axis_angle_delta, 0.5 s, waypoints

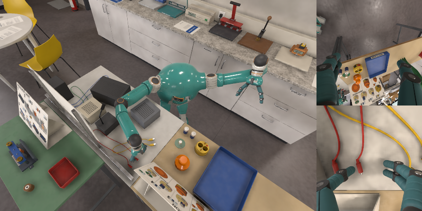R 600 -369 882, 1 0 -100, -75 67 0, 61, tips 0 -40 139, 12 39 140, -12 39 140. L 371 372 1157, 46 -5 -89, 76 55 36, 126, tips 0 75 145, 12 -74 147, -12 -74 147. Base. Camera 962 -299 1931, -59 8 -81, 9 100 3

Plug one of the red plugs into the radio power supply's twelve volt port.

right position: 1.1 -0.8 1.0; rotation: 0.36 0.92 0.18 0.1; gripper: 6.1; thumb: 0.0 0.0 0.0; index: 0.0 0.0 0.0; middle: 0.0 0.0 0.0
left position: 0.0 0.0 0.0
base: 0.0 0.0 0.0
